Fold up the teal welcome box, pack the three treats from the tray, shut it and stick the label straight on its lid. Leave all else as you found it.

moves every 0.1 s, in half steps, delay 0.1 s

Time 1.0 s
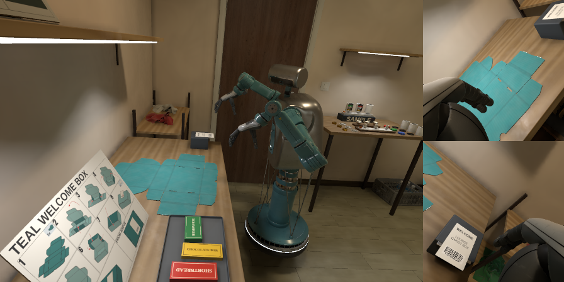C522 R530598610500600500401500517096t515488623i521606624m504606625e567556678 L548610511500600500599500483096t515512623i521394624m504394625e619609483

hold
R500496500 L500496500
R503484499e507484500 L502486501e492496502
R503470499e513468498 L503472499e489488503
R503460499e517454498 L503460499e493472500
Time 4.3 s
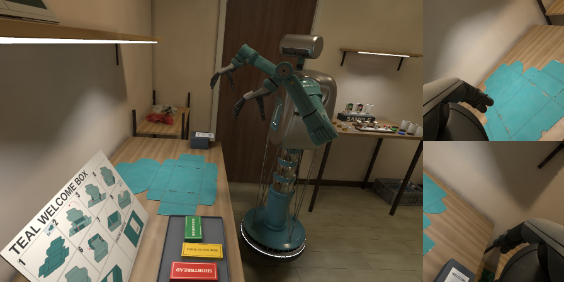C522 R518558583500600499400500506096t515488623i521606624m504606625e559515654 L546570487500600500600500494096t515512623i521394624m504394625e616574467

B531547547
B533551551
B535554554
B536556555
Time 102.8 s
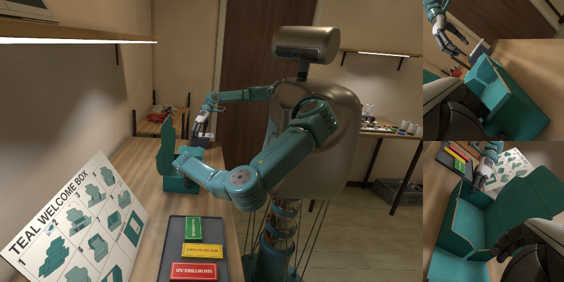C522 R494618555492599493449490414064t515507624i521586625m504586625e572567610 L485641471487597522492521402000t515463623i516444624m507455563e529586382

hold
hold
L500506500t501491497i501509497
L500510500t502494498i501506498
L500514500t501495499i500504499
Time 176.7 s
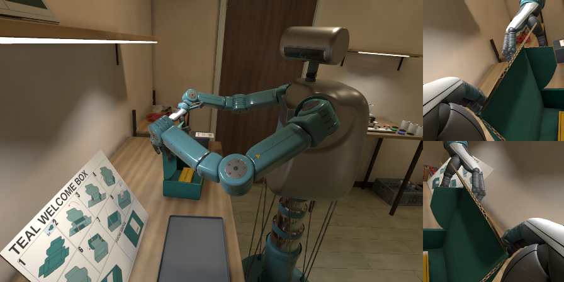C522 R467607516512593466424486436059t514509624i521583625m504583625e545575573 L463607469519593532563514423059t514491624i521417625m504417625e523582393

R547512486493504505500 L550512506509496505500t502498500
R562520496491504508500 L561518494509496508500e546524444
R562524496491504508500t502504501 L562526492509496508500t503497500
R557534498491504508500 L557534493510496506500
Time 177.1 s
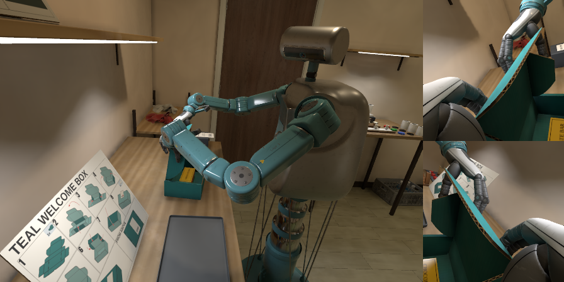C522 R477610513507592461423480439059t514509624i521583625m504583625e555583582 L473609470514592537564520426059t513491624i521417625m504417625e531587383

R552540498491504508500t503504501 L551540492510494506500t504497500
R546546501494504506500t503503500 L544546491507496504500
R540548507 L538548487
R530542508508496491500i501499500 L528542488491504492500
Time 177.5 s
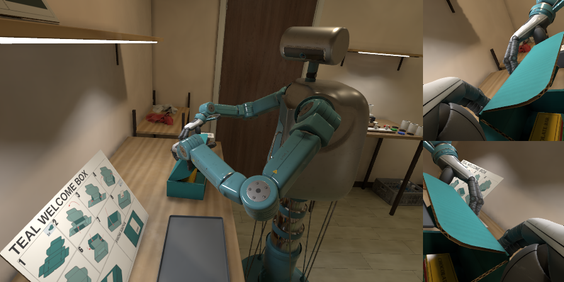C522 R487618513501590456423473442057t515512625i521584625m504583625e566589587 L483618468509590543565527429057t515489624i521417625m504417625e541591376

R522532506517490482500 L519534490481510485500t502498500
R511518504514492483500t502501500 L510518494482508487500
R503510502i500497500 Lt500499500i500502500
Rt501500500 Lt498501500i500502500
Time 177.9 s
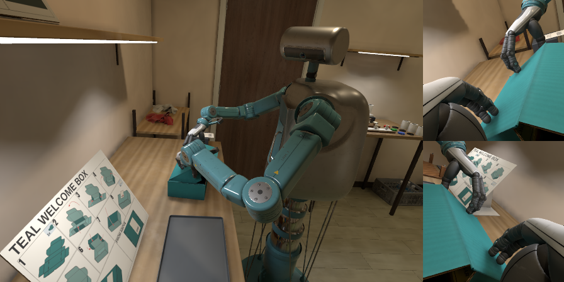C522 R491624515511593464424485437057t516512625i522584625m504584625e564588586 L487624466517593533563515424057t517488624i521416625m504416625e539590377

Rt499499500i499497500m501499500 Lm500501500
Li500502500
R502506501m501498500 L500504500t499505500i500498500m500498500
R503516499 L503514499t500510500i499491500m500491500
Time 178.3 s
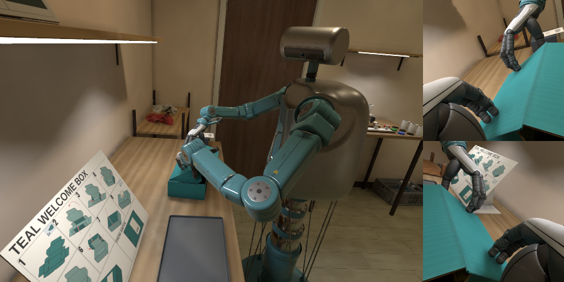C522 R492624514511593464424485437057t516511625i521583625m504584625e564588586 L487624466517593533563515424058t515489624i521417625m504416625e539591377

R504522500t499499500i500497500 L504522500t500513500i499485500m500486500
R503518502 L503516499
R501506503m499499501 L491494499500502500500i500495500m500495500
R499480506i500501500e497484510 L467454497495508504500
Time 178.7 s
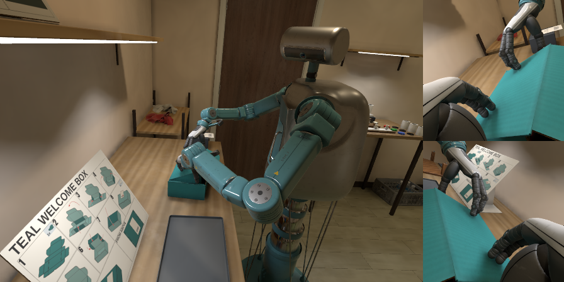C522 R492626514511593464424485437056t515511625i521581625m505583625e565589586 L487626466518593532563515424084t515502624i520402625m504403625e540591377

R496458511502500501500i500502500 L447432500491516508500
R496444514 L446452510486522513500
R501440510498504503500i500501500m500501500 L452484523483528513500
R507436508497512510500 L454500529482530515500
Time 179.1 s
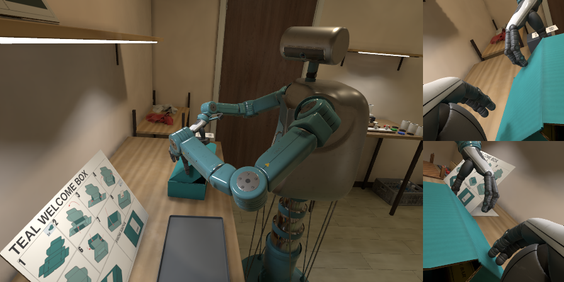C522 R492615517510593464423484438057t515511625i521583625m504582626e564584589 L476617468514597521549512414084t515502624i521403625m504404626e529586386

R510438506494518518500 L457504531483530518500
R514446504495520520500 L459506532483530518500
R516454500494522522500 L459510534483530518500
R515456497492522521500 L463520541485530514500
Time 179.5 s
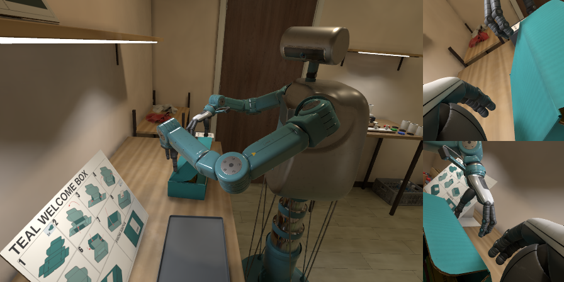C522 R494604517491592461418471451057t515511625i521583625m504583626e570583595 L467619474505600507527505404084t515502624i521403625m504404626e520582399

R515458497492520521500 L471536550489532512500
R515458497494520522500 L483556562493534508500
R515458495495522520500 L497574570497530505500
R515460486493522519500 L505582572499524502500
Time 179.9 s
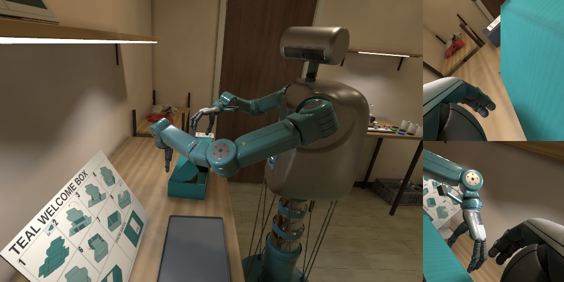C522 R496594517470587460417456465057t515511625i521583625m504583626e576586597 L463630487501600500504500400084t515502624i521403625m504404626e516581418

R512464470493518519500 L507574560499516502500
R504478445496512514500 L506542534
R497492422499506506500e452538435
R494500411
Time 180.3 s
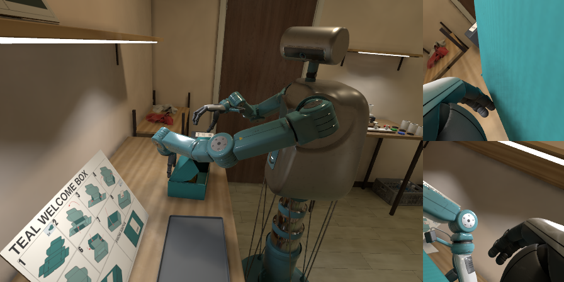C522 R497589506458582461419447475057t515511625i521583625m504583626e572594587 L464640495500600500497500400084t515502624i521403625m504404626e517582430

R494502423 L499500497500500500500
R497502457
R501502487
hold
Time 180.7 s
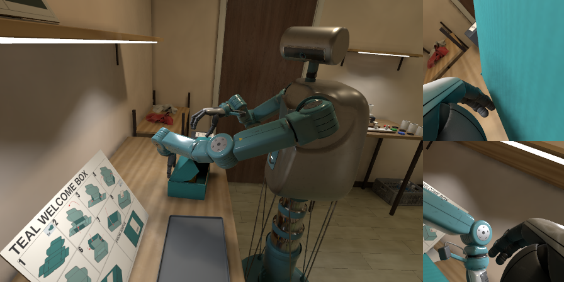C522 R496589495458582461419447475057t515511625i521583625m504583626e565597578 L464640495500600500496500400084t515502624i521403625m504404626e517582429

hold
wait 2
L498500499
hold
hold
